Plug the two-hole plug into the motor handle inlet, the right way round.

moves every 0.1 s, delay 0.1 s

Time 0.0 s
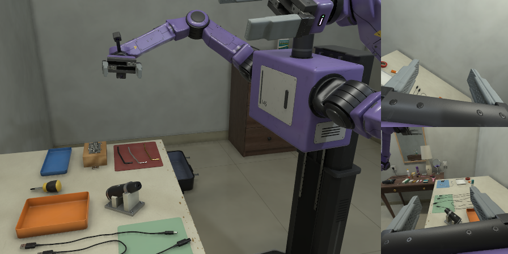C522 R452559508524507403404489476094e510530599 L521507379405507470470456585094e629565384

hold
L500501501499501500500
L500504501498502500500
L499509503496505499500
L498515504494508498500
L496522506491512497500
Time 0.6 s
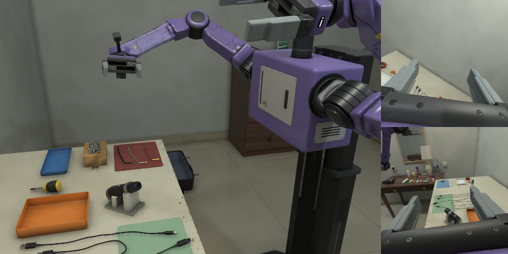C522 R452559508523507403404489476094e510530599 L521508380404507471471458586094e630566384

L495529508488516496500
L493537510484520495500
L493544512481524495500
L492548513480526495500
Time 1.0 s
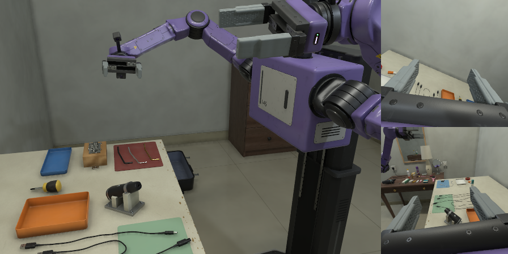C522 R452559508523507403404489476094e510530599 L519517382401508486484470594094e633571385

L492549514479528495500
L492550515479528495500
L492550515478528494500
L492551515478528494500
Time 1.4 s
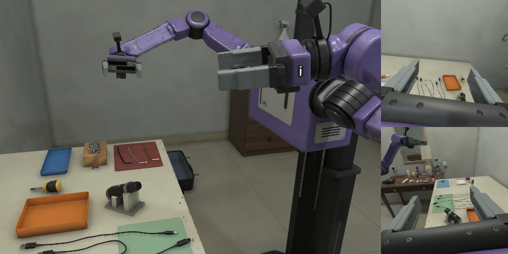C522 R452559508523507403404489476094e510530599 L517532386402515512511492599094e636577387

L491550515478529494497
L491550515478529494500
L491551515478529494492
L491551514477529494500
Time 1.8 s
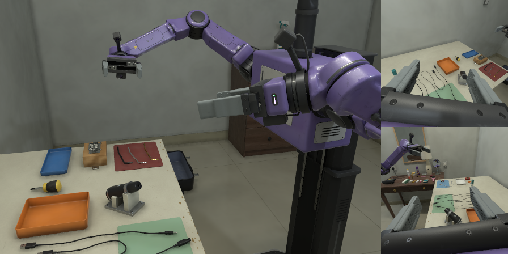C522 R452559508523507403404489476094e510530599 L514548391411527536541514590091e634575386

L491551514477528494492
L491551514477528494500
L491551515478528494492
L491551515478528493500
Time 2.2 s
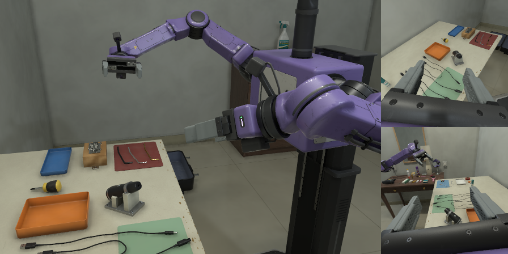C522 R452559508523507403404489476094e510530599 L511565396427544553567530568075e628569383

L491550515478528493492
L491550515478528494500
L491550515478528494492
L491551514477528494500
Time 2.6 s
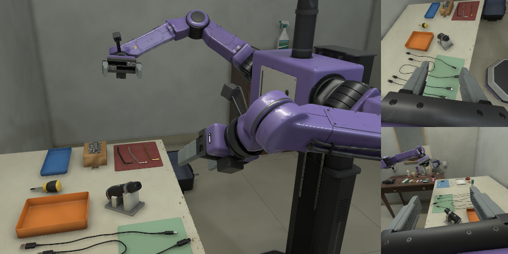C522 R452559508523507403404489476094e510530599 L507581400449562559586537535059e617560381

L491551514477528494492
L491550515477528494500
L491550515478528493492
L491550515478528493500
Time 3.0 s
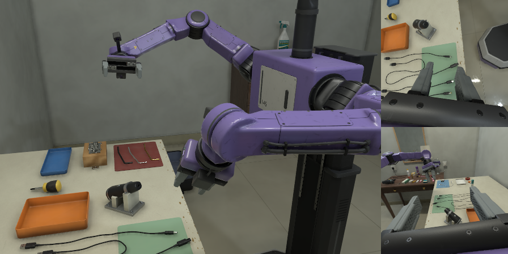C522 R452559508523507403404489476094e510530599 L504597405472579554594535498043e604552381

L491551514478528494500e450490512
L492551513478528494500
L493551512478528494500
L494548511479526495500
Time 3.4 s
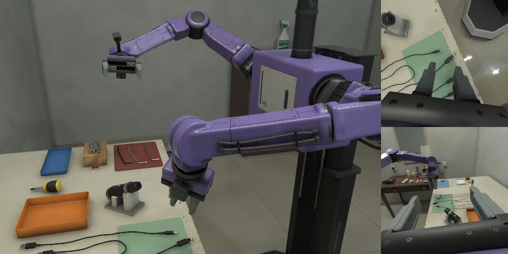C522 R452559508523507403404489476094e510530599 L501614409493592539590523462035e588548384

L495545509480524495497
L497541506483520496497
L499538504487515497500
L501533502492510499500
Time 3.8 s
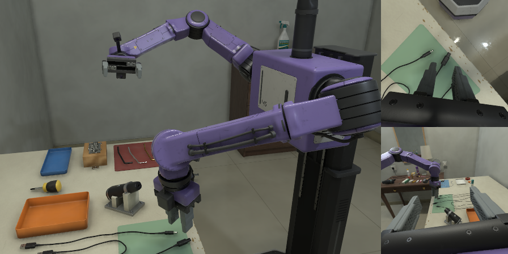C522 R452559508523507403404489476094e510530599 L500629413507598517576506436032e574547390

L501526501
L501517501
hold
hold
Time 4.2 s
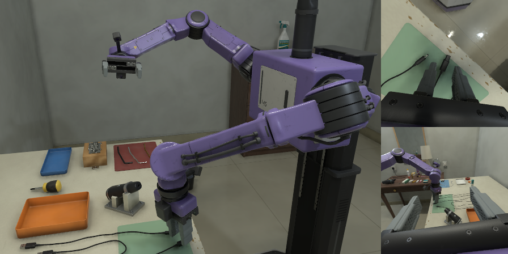C522 R452559508523507403404489476094e510530599 L500638413510599510570500429032e569549392

hold
hold
hold
L500502500
L500504500
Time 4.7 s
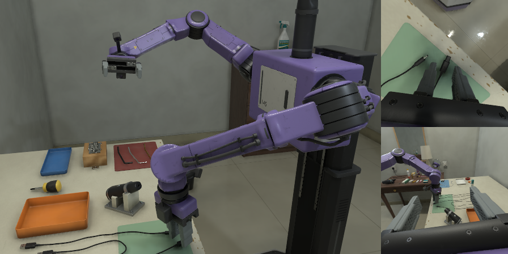C522 R452559508523507403404489476094e510530599 L500639413509599510570500429032e569549392

L499506500500499499500
L499507499
L499507499
L500507500
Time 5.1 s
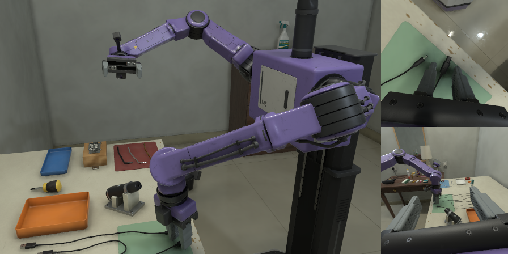C522 R452559508523507403404489476094e510530599 L500641413510599510571500430032e568550392

L500506500
L500506500
L500506500
L500507500
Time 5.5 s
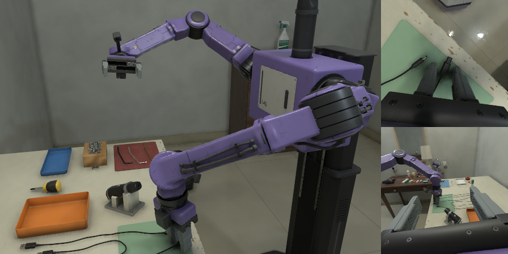C522 R452559508523507403404489476094e510530599 L500642413510599510571500430032e568551392

L500500500
hold
hold
hold
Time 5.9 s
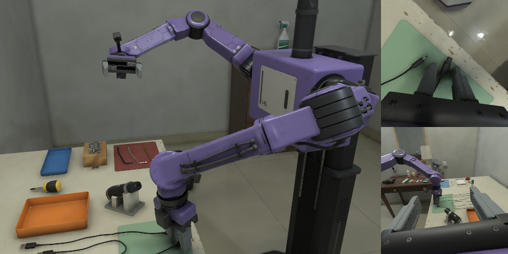C522 R452559508523507403404489476094e510530599 L500642413510599510571500430032e568551392

hold
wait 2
L500500500500500500468
hold
hold
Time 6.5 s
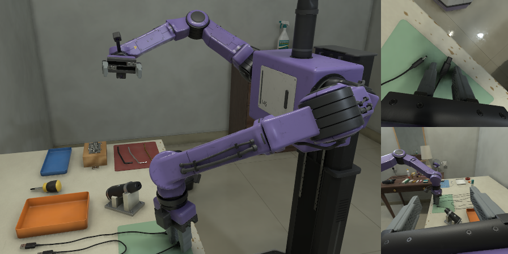C522 R452559508523507403404489476094e510530599 L499642413510599510571500430018e568551392

hold
hold
hold
L500495501
L499490502
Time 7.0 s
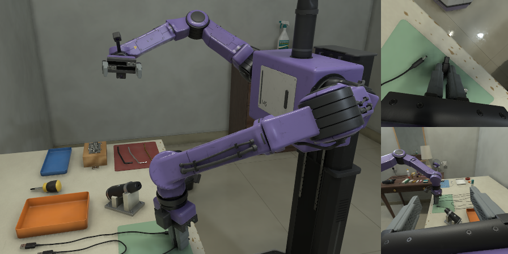C522 R452559508523507403404489476094e510530599 L499642413510599510571500430012e568551392

L498484504499496500500
L498480505497492500500
L497480506495486499500
L496481507494481499500
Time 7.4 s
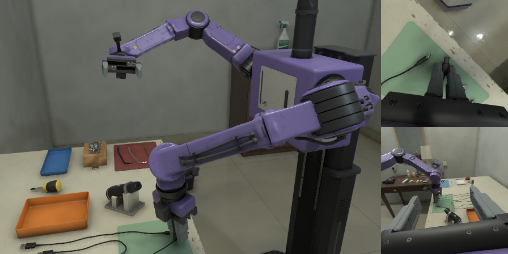C522 R452559508524507403404489476094e510530599 L499637414510599509574499433012e568549392

L496484508494478498500
L495485509493477499500
L495486510493477499500
L494487511493477499500
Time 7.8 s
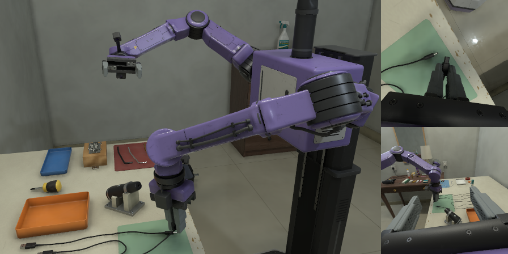C522 R452559508523507403404489476094e510530599 L497632417510599504588493453012e567546394

L494488512493476499500
L493489512493476499500
L493490513493476499500
L493491513493476499500
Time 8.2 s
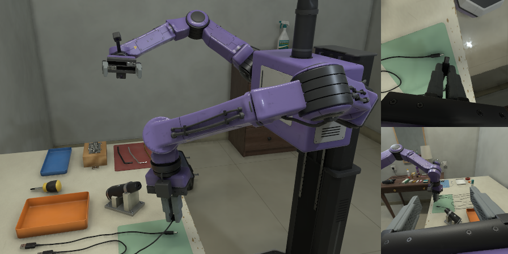C522 R452559508523507403404489476094e510530599 L495628420511599499597489478012e564543398

L493491514493476498500
L493491514493476498500
L492492515493477499500
L492492514493477499500
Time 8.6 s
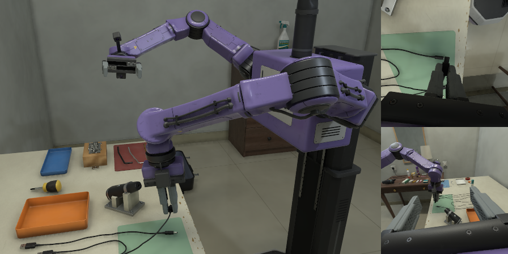C522 R452559508523507403404489476094e510530599 L493626425514599495599486505012e560541402

L493492514493477499500
L493492514493476499500
L493493515493476499500
L492493515493476499500
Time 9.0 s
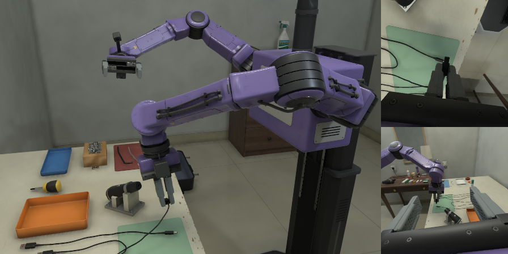C522 R452559508523507403404489476094e510530599 L491623429517598491594487532012e556539407

L492492515493476499500
L492492515493476499500
L492492515493477499500
L492493515493477498500
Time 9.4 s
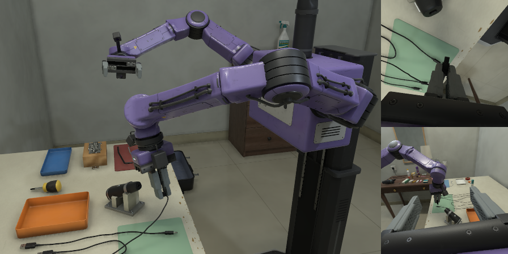C522 R452559508523507403404489476094e510530599 L488621434521597488582489556012e551539413

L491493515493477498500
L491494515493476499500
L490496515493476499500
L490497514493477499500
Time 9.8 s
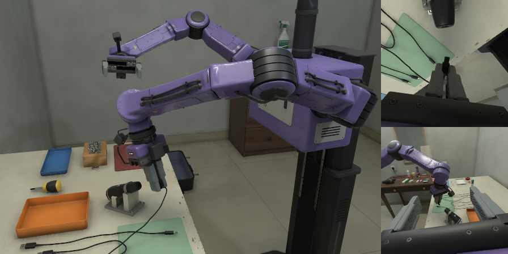C522 R452559508523507403404489476094e510530599 L485619438527596487564492576012e547540420

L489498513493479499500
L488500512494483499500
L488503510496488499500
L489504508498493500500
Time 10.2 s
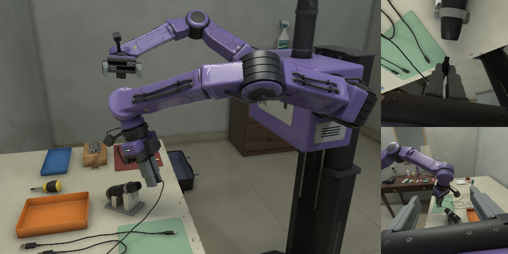C522 R452559508523507403404489476094e510530599 L481618442531594487546498589012e542542427

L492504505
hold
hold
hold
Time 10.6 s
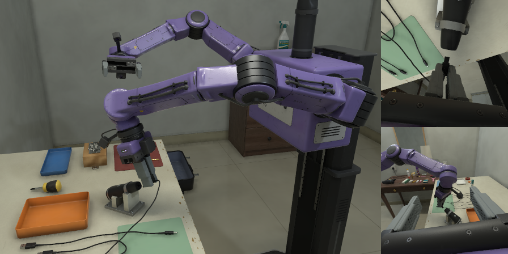C522 R452559508523507403404489476094e510530599 L479619444532594487542499591012e540545430

hold
L498500501
L495501502501500501500
L493501503
L492501503501499502500
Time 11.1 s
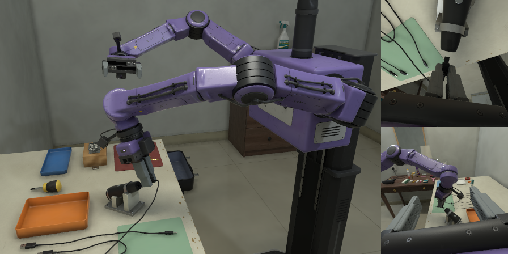C522 R452559508523507403404489476094e510530599 L478619444531594487542498591012e539546431

L493501503
L494502502
L495502502
L496502502
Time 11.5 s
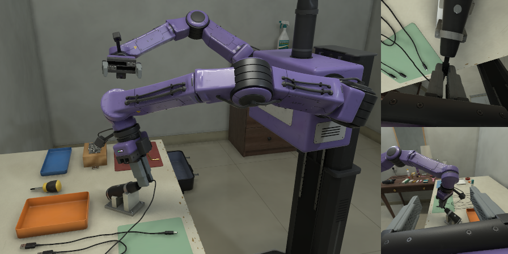C522 R452559508523507403404489476094e510530599 L476620445530595488541498591012e538547432

L496502502
L496504502
L496503502
hold
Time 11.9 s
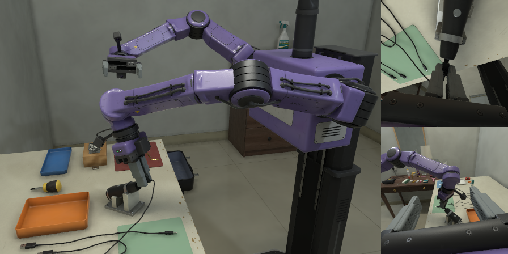C522 R452558508524507403404489476094e510530599 L475620446530595488541498591012e538548434

hold
L497503501
hold
R498501500
hold
L496504502501500502500
R498501500 L495504503502500504500
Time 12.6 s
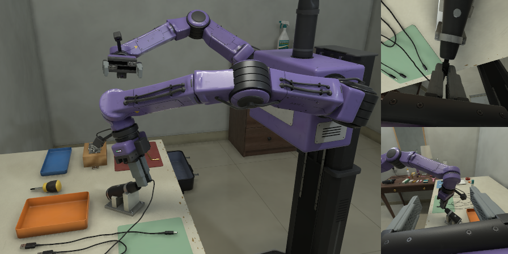C522 R453558508523507403404489476094e510530599 L475620446530595488541499591012e537549435

L494505503
L493505503
hold
hold
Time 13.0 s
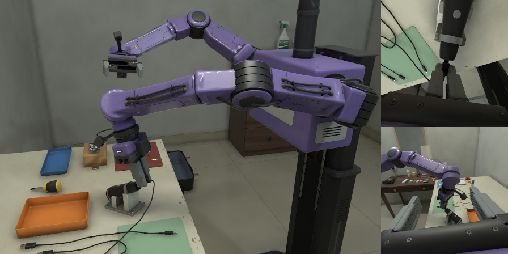C522 R453558508523507403404489476094e510530599 L475620446528595489540498592012e538549434

hold
hold
L493504503500501501500
L493504503499501501500
L493504503498502501500
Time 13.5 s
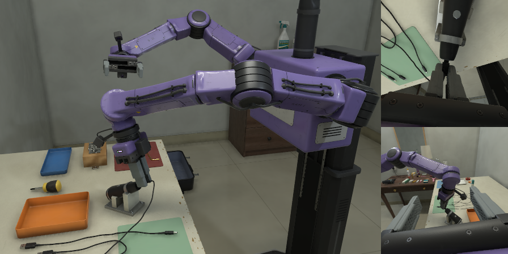C522 R453558508523507403404489476094e510530599 L475620446528595489540499592012e538549434

L493504503498502501500
hold
hold
hold
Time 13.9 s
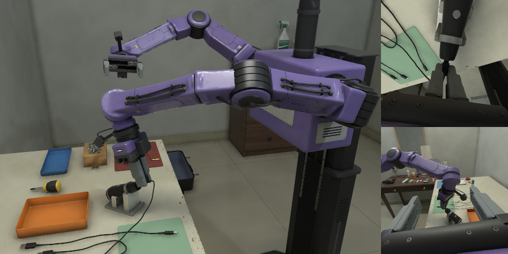C522 R453558508523507403404489476094e510530599 L475620446528595487541500591012e537549435

L493504503500501502500
L493504503501501503500
L493504503501501504500
L494504503502501505500
L494505503502501505500
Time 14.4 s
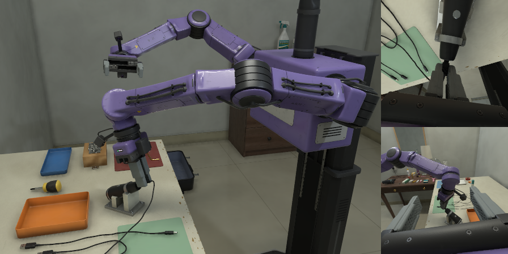C522 R453558508523507403404489476094e510530599 L475621446527595487542501591012e538548434

L494504503502501505500
L494504503
hold
hold
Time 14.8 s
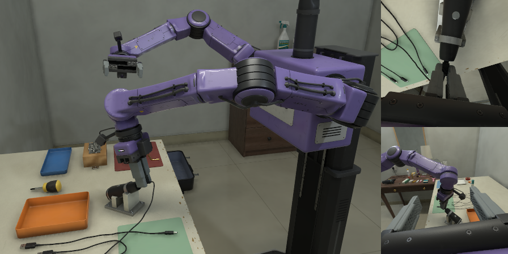C522 R453558508523507403404489476094e510530599 L474621446523596487542502591012e539547431

L494503503501500502500
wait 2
L494504503
L492504504
L491505504
L490505505
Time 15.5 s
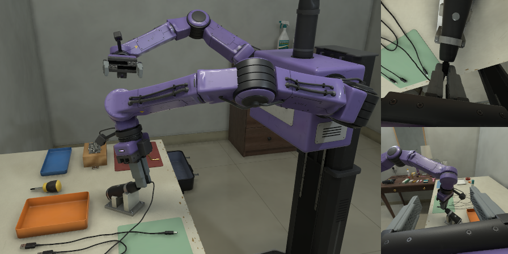C522 R453558508523507403404489476094e510530599 L474621446523597488542502591012e539547431

hold
hold
L495503502
L497502501
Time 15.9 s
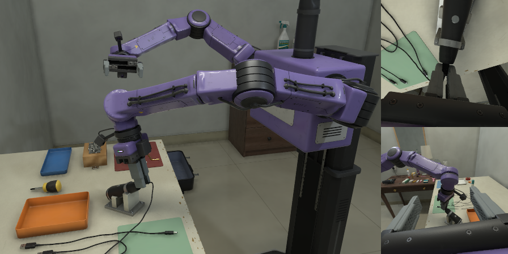C522 R453558508524507403404489476094e510530599 L473622446523597488542501591012e538548432

L499500501
L501499500
hold
hold
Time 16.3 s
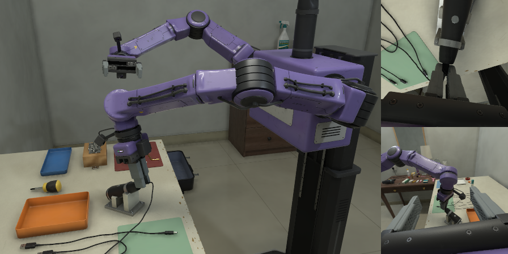C522 R452559508523507403404489476094e510530599 L473622446522597488542502591012e539547431

R500500500
hold
hold
hold
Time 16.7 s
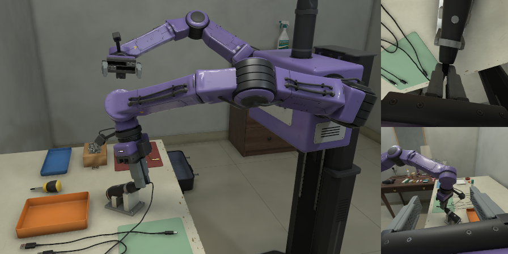C522 R452559508523507403404489476094e510530599 L473622446521597488542502591012e539546430

L501499500500500500522
hold
L500499500
hold
hold
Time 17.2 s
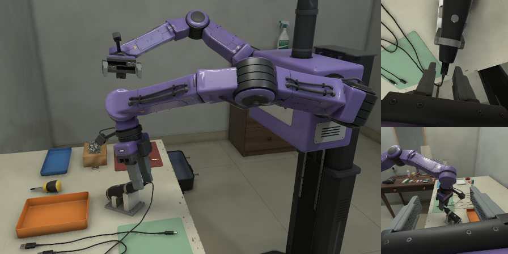C522 R452559508524507403404489476094e510530599 L474621446521597488542502591034e540546430

R500500500 L499497501
L498491501500500500506
L497481502
L496473503501500502511
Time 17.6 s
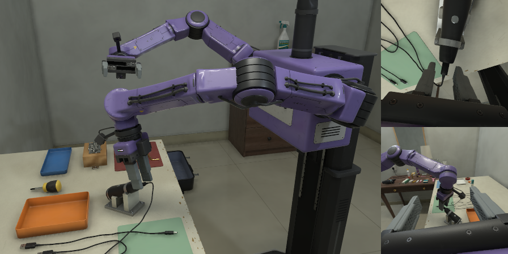C522 R452559508524507403404489476094e510530599 L473621446522597488542502591040e540546430

L497469502504500507500
L499468500506500513511e521473473
L503469498508500517500e530471460
L507470497509500520510e535473455
